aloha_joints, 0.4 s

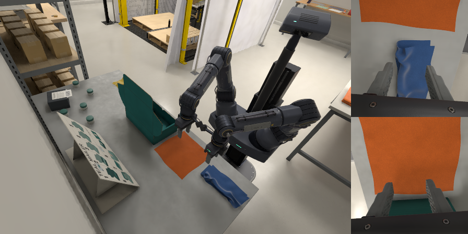R joints -27 34 -18 81 -10 72 -75, 510 -139 146, -1 0 -100, 100 0 -1, 50. L joints -16 39 13 76 -26 77 -54, 511 57 147, -1 0 -100, -100 0 1, 50. Torso joints 426. Base. Camera 1037 265 885, -53 -49 -69, -74 67 10
[-0.285, 0.687, 0.225, 1.325, -0.459, 1.349, -0.947, 0.45, -0.479, 0.585, -0.322, 1.415, -0.171, 1.252, -1.311, 0.45, 0.426, 0.000, 0.000, 0.000]

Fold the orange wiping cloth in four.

[-0.409, 0.786, 0.233, 1.211, -0.464, 1.389, -0.841, 0.45, -0.374, 0.509, -0.342, 1.440, -0.200, 1.244, -1.434, 0.45, 0.426, 0.000, 0.000, 0.000]
